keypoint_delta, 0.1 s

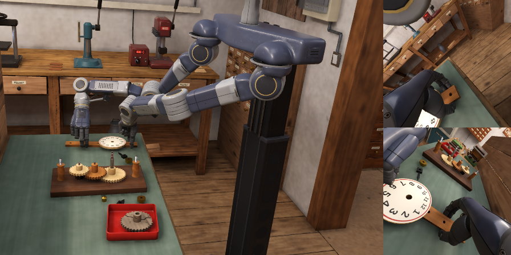R -385 749 1583, 0 100 0, 16 0 -99, 38, tips 15 20 125, 24 72 126, 6 73 125, -10 40 66, -21 39 60. L -192 749 1615, 0 100 0, 17 0 -99, 38, tips 15 -20 124, 23 -73 125, 6 -73 125, -10 -40 66, -21 -39 60. Base. Camera 777, 3 38 93, 100 -9 0

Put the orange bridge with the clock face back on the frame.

R500500500501500491498500510t500504500i500494500m500495500r500500499l500500500 L500501500498499507500499492t500496500i500505500m500505500r500500500l501500500 B500500500
